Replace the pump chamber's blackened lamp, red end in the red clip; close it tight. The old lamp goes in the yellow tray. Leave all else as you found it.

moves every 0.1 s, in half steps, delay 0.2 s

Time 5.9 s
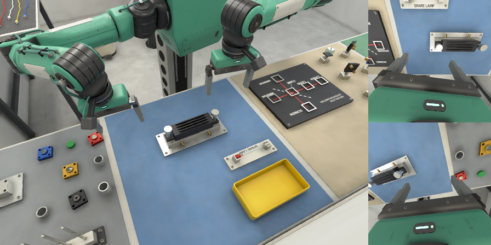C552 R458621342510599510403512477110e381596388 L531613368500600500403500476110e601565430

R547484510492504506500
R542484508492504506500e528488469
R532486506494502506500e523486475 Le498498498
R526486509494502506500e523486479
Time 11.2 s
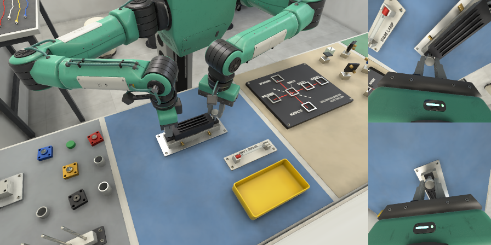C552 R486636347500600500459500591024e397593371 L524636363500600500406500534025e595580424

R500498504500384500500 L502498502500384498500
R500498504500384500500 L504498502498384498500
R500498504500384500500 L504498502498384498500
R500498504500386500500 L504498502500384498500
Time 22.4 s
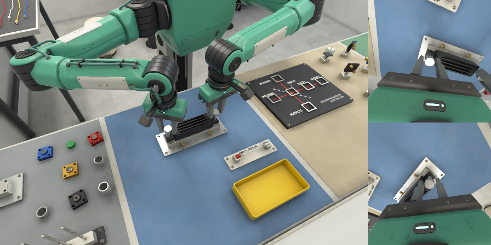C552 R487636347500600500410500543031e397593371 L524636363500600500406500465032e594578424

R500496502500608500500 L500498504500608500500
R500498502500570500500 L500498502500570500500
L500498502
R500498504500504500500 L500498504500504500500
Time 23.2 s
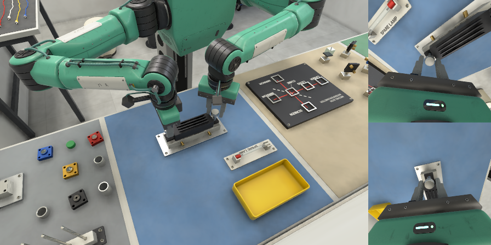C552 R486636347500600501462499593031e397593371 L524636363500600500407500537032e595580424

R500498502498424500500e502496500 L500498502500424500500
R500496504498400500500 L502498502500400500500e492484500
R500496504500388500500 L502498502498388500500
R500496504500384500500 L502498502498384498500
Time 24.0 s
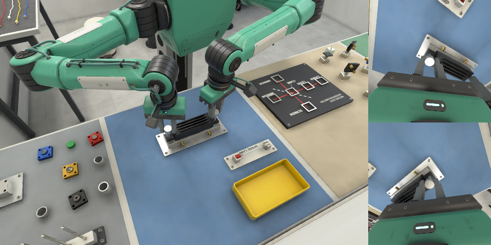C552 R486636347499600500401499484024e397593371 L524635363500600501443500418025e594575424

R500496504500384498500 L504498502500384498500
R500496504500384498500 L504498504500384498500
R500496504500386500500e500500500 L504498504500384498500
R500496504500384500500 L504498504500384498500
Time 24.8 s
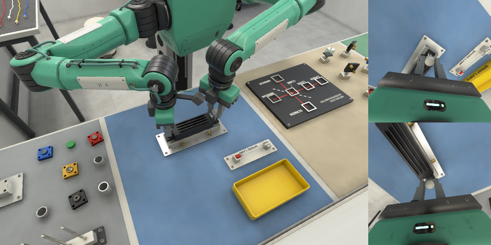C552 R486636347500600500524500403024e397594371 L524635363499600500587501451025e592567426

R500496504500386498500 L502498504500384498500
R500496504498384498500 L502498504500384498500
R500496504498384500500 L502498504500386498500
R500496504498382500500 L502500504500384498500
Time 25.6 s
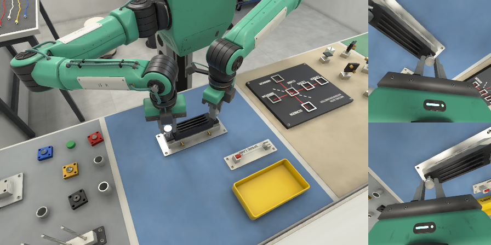C552 R486636347500600500594500535024e397594371 L524635363499600500540501592025e585555429

R500496504500430500500 L502500504500430498500
L502500502500472498500
R500496504500496500500
L502500502500500500500
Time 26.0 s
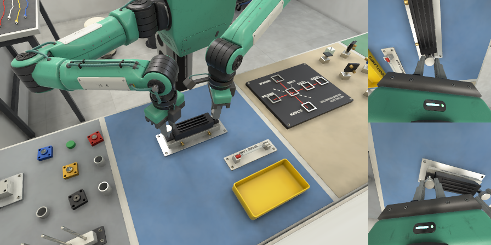C552 R487636347500600500564500577024e397594371 L524635363500600499489501599025e581550431

R500496504500504500510 L502500502500504500510
R500496504500520500507 L502500502500520500507
R500498504500544500500 L500500502500544500500
R500498502500576500500e498494502 L500498502500576500500
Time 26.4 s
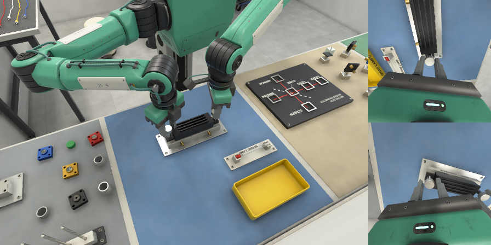C552 R486636347500600500571500571031e397594371 L524636363500600500498500600032e582551430

R500498502500602500500 L500496504500602500500
R500496502500614500500 L500498504500614500500
R500498504500616500500 L500498504500616500500
R500498502500614500500 L500498502500614502500
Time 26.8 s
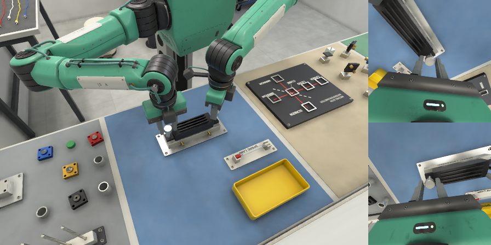C552 R486636347500600500599500516031e397594371 L524636363500600500557500582032e586556429

R500498502500614500500e502496500 L500498502500616502500
R502498502500616500500 L500498504500616500500
R502498502500616500500 L500498504500614500500
R500498504500616500500 L500498504500616500500
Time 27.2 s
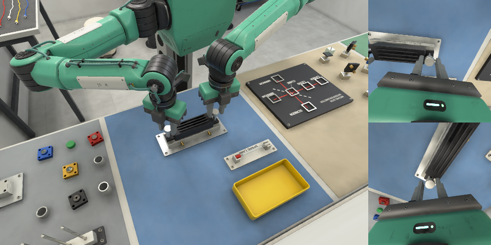C552 R486636347500600500579499438031e397593371 L524635363499600500599501514032e590562427

R500498502500616500500 L500498502500616500500
R500498502502616500500e504496500 L500498502500616500500
R500498502502616500500 L500498504500616502500
R500496504500616500500 L502498502500616502500
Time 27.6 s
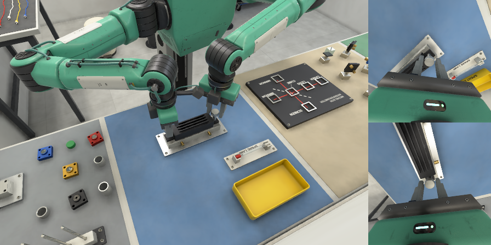C552 R486636347500600500497500400031e397594371 L524636363500600500570500428032e592568425

R500498504500616502500 L502498502500616500500
R500498502500616502500e504494498 L498498504500616500500e498518494
R500498502500618500500 L498498504500616500500
R500496504500618500500 L500498504500616500500
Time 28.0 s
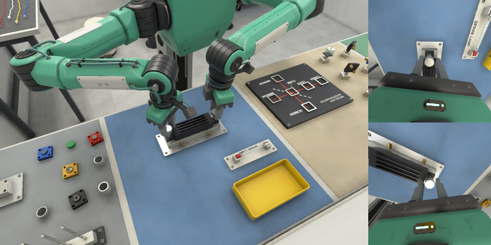C552 R486636347499600500424499436031e397593371 L524635363500600500493500400032e593573425

R500498504500616500500 L502498502500616500500
R502498502500614500500 L502498502500616500500
R502498502500614500500e500496500 L500498502500616500500
R500498504500616500500 L500498504500616500500
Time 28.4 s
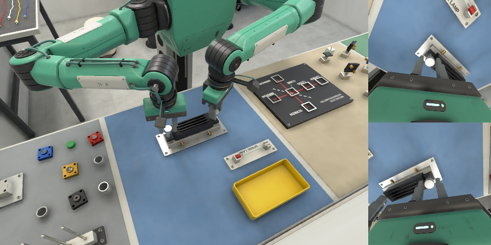C552 R486636347499600500400499503031e397593371 L524635363500600500429500430032e594577424

R500496504500616500500 L500498504502616500500
R500498502500616500500 L500498504502616500500
R500498502500610500500 L500498502500608500500
R500498502500568500500 L500498502500568500500
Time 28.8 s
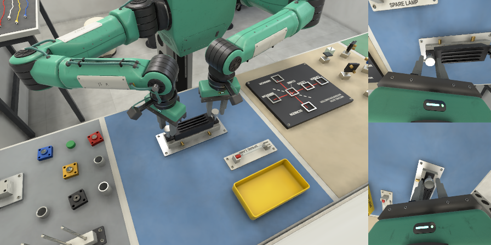C552 R486636347500600500436500577031e397593371 L524635363500600500400500507032e594580424

R500498504500528500500 L500498504500528500500
hold
hold
R502496502500478500489e504494498 L500498502500480500489
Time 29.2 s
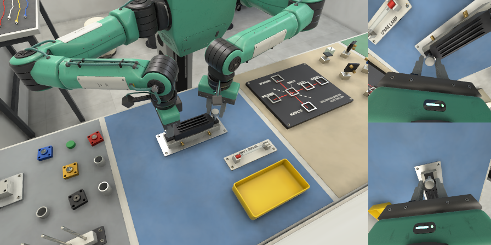C552 R486636347500600501462499593031e397593371 L524635363501600500407500537032e595581423

R502496502500454500500 L500498502500456500500
R500496504500424500500 L500498502498424500500
R500496504500400500500 L502498502498400500500e496484502
R500496504500388500500 L502498502500388500500
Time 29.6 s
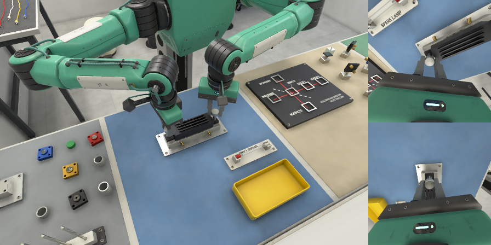C552 R486636347500600500436499577024e397593371 L524635363500600500400500507025e595580424

R500496504500384498500e502498500 L502498502500384498500
R500496504500384500500 L502496502498382498500
R500496504500384500500 L502496502498384498500
R500496504500384498500 L502498502500384498500
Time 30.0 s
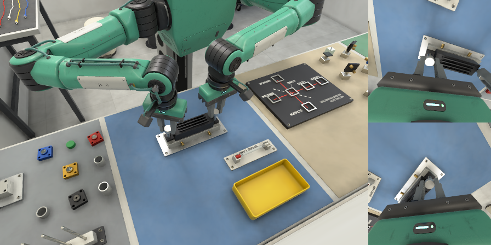C552 R486636347499600500400499495024e397593371 L524635363500600501434500425025e594576424

R500496504500384498500 L502498504500384498500
R500496504498384500500e500500500 L502498504500384498500
R500496504498382500500 L502498504500384498500
R500496504500384500500 L502498504500384498500
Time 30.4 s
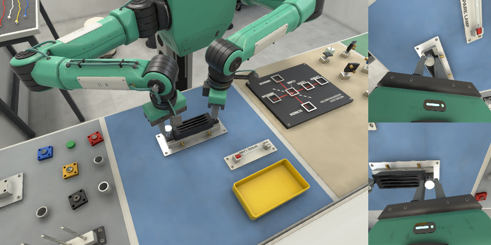C552 R487636347500600500429500430024e397593371 L524635363500600501501501400025e593573425

R500496504500386500500e500500500 L502498504500384498500
R500496504500384500500 L502498504500384498500
R500496502500384500500 L502498504500384498500e486474505
R500496502500384500500 L502498504500384498500
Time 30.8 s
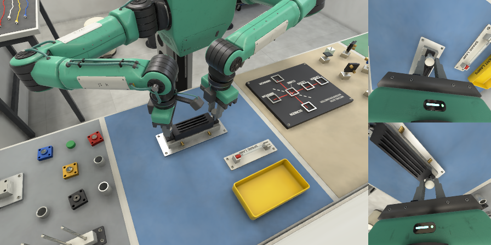C552 R487636347500600500505500400024e397593371 L524635363499600500575501434025e592569425

R500496502498384500500e500498500 L502498504500384498500
R500496502500384500500 L502498504500384498500
R500496502500382498500 L502498504500382498500
R500496502498384498500 L502498504500384498500
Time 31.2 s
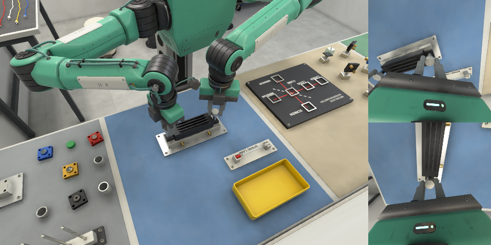C552 R487636347500600500583500445024e397593371 L524635363499600500598501522025e590563427

R500496502498384498500 L502498504500384498500
R500496502498384500500e500498500 L502498504500384498500
R500496502498384500500 L502498504500384498500
R500496502500384498500 L502498504500384498500
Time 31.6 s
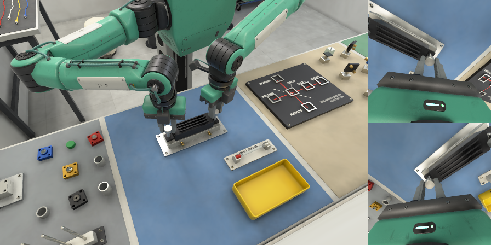C552 R486636347500600500599500514024e397594371 L524635363499600500558501581025e587557428

R500496502500392498500 L502498504500392498500
R500498502500430500500 L502498504500430498500
hold
hold
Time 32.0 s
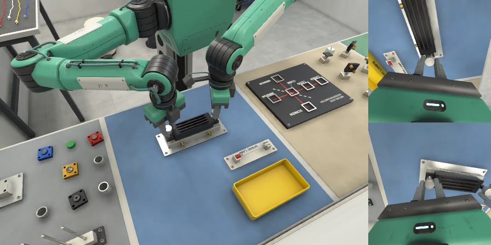C552 R486636347500600501566500575024e398595371 L524635363500600499491501600025e583552430

R500498502500500500500
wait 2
R500498502500520500510 L502498504502520500510
R500498502500544500507e500494502 L502498504502544500507
R500498502500576500500 L500498502500576500500e508520492
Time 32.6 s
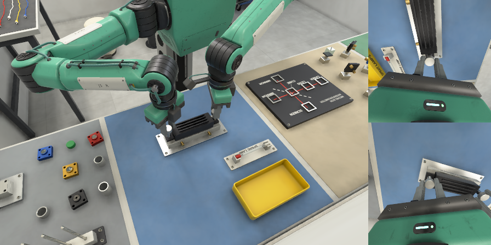C552 R486636347500600501571499571034e397595371 L524635363500600500498500600035e583552430

R500496504500602500500 L498498502498602500500
R500496504500614500500 L498496504500614500500
R502498504500614500500 L500498504500616500500
R502498502500616502500 L502498502500616500500
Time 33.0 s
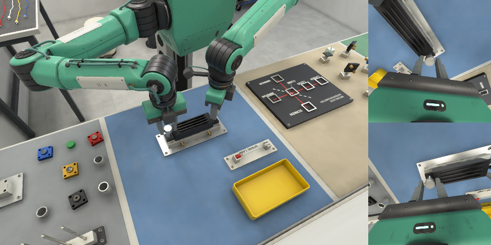C552 R486635347501600500599499517031e397594371 L524635363500600500556500583032e586556428

R502498502500616502500 L502498502500616500500
R500498504500618500500e500494500 L500498504500616500500e506522494
R500498504500616500500 L500498504500616502500e510532492
R500496504500614500500 L498498504500616502500
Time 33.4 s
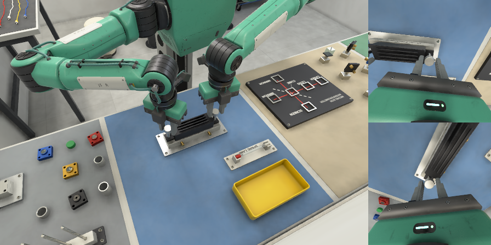C552 R486636347501600500572500430031e397594371 L524635363500600500600500504032e590562427

R502498502500616502500 L500498502500616500500
R500498502500616500500 L502498502500616500500
R500498502500616500500 L500498504500616500500
R500498502500616500500e500496500 L500498502500616500500
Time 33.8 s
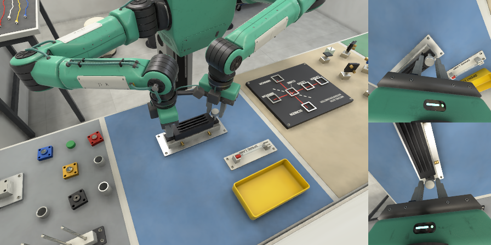C552 R487636347500600499507499400031e397594371 L524635363500600500577500436032e592568426

R500498502502618500500 L500498502500616500500
R500496504500616500500 L500498502502614502500
R500498504500616500500 L502500504500616500500
R500498504500616500500e502496500 L500498504500616500500
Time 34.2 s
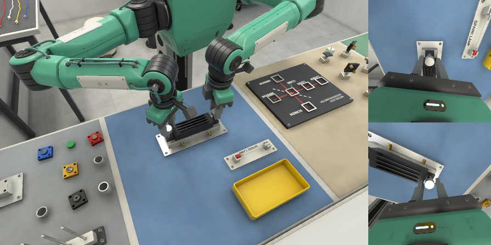C552 R486635347500600500430500428031e397593371 L524635363500600501504501400032e593573425

R500498502502616500500 L500498504500618500500
R500496502500616500500 L498498502500616500500
R500498502500616500500 L500498502500616500500
R500498504500616500500 L502498504502616500500
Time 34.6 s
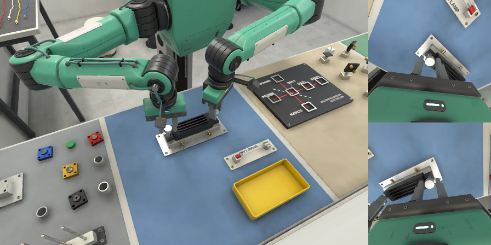C552 R486635347500600500400500503031e397593371 L524635363500600500428500430032e594577424

R500498504500616500500e502494498 L502498504500616500500e500510498
R502498504500614500500 L500498502500614500500
R502496502500608500500 L500498502500608500500
R500498502500568500500 L500500502500568500500
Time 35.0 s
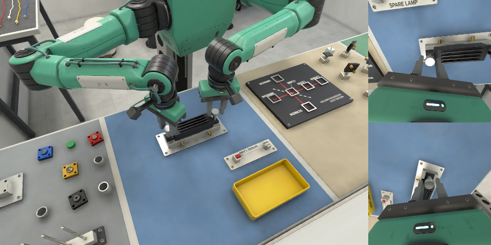C552 R486635347500600500436500577031e397592371 L524635363501600500400501507032e595579424

R500498502500526500500 L500498502500526500500
R500498504500504500500
L500498504500500500500
R500498502500498500489 L500498504500498500489
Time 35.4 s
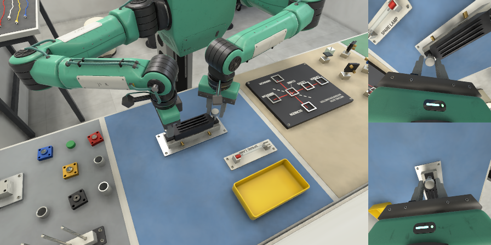C552 R486636347500600500462500592031e397593371 L524635363501600500407501537032e595581423

R500498502500486500500 L500498504500486500500
R500498504500468500500 L500498504500468500500
R500498504500436500500 L502498502500436500500
R500498504500404500500 L502498502500404500500
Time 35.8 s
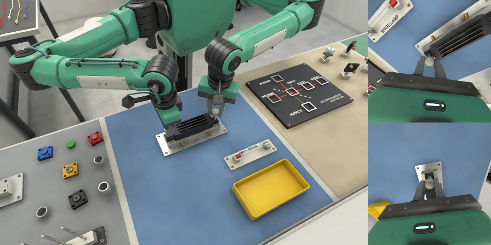C552 R486636347500600500452500588024e397593371 L524635363501600500404500527025e595580424

R500498504500388500500e500496500 L502498502498388500500
R500498504500386500500 L502498502498386500500
R500498504500386500500 L502498502500386498500
R500498504500386500500 L502498502500386498500
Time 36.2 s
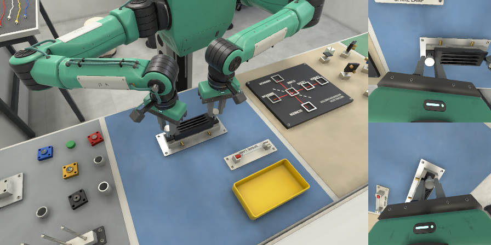C552 R486635347499600500406499533024e397592371 L524635363500600500411500455025e594578424

R500498504500386498500 L502498502498386498500e494482502
R500498504500384498500 L502498504498384498500
R500498504500384500500 L502498504500384498500
R500498504500386500500e500498500 L502498504500386500500
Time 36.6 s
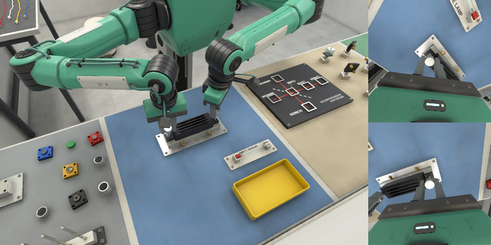C552 R486635347500600500412500453024e397593371 L524635363500600500473500404025e594575424

R500496504500386500500 L502498504500386498500
R500496504498384500500 L502498504500386498500
R500496504500384498500 L502496504500386498500e488474505
R500496504500386500500 L502496504500386498500
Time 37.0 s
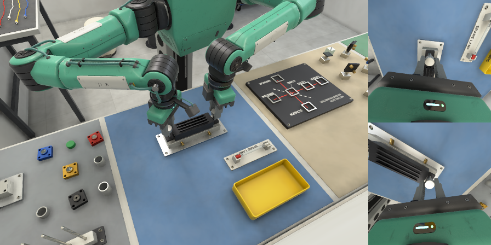C552 R486635347500600500486500401024e397593371 L524635363499600501561501421025e593571425

R500496504500386500500e500498500 L502496504500384498500
R500494504500384500500 L502496504498384498500
R500494504498384500500 L502494504498384498500
R500494504498386500500 L502494504500386498500
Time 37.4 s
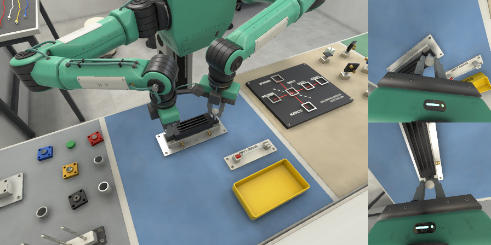C552 R486635347500600500555500416024e397593371 L524635363499600500598501481025e591565426

R500492504500384498500 L502494504500384498500
R500492504500386498500e502498500 L502494504500386498500
R500492504500386498500e500496500 L502492504500386498500
R500492504498384498500e502496500 L500492504500384498500
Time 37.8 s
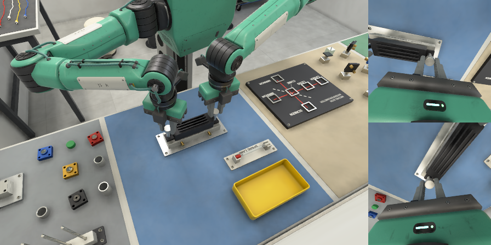C552 R486635347500600501599500483024e397594371 L524635363499600500580501559025e589560428

R500490504498386498500e504502498 L500492504500384498500
R500494502498386500500e504500498 L500494502498386498500
R500498502500386500500 L502498500500386500500e468468510
R502498502500394500500 L502498502500394500500
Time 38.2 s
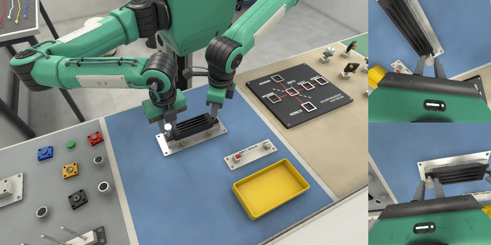C552 R486634347500600500572500569024e397594371 L524634363500600499500501600025e584553430

R500496502500430500500 L500496502500430500500
R500496502500472500500
hold
hold
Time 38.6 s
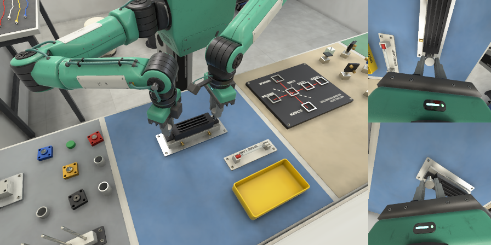C552 R486634347500600501538499592024e398594371 L524634363500600500460500592025e580549431

R494480502500524500500 L504480508500524500500
R480464499500548500500 L513464513500548500500
R452470492500566500500 L534470530500566500500
R425490488500574500500 L552492545500574500500
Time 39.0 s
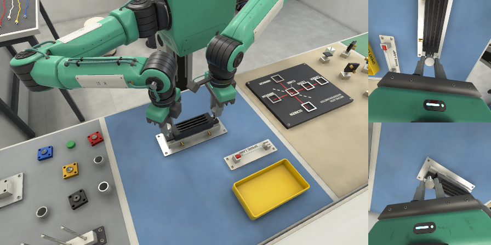C552 R484630347500600501557499582024e396593372 L525630364500600500481500598025e582548432

R413506482500582500500 L559508551500580500500
R415514482500584502500 L554518547500582500500
R433532487500582502500 L540536536500582500500
R456550492500580502500 L527550523502578500500
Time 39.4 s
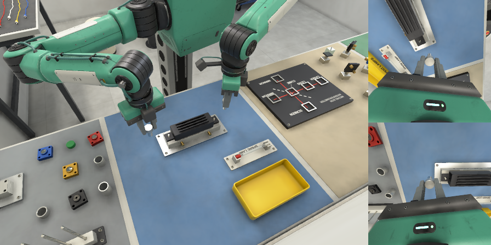C552 R468631343501600501590499543024e385595382 L536631373500600499532501595025e598548437

R478562497498572502500 L513560511502572500500
R492560500498558502500 L504558506500560500500
R500544502500532500500 L500542504500534500500
R500526504500512500500 L500524504500512500500
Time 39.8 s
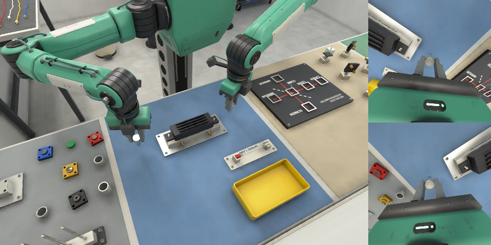C552 R462643342500600500600500493024e381596388 L539643375500600500574500567025e605558435

L500508502
R500500504 L500502502498500500500
hold
hold
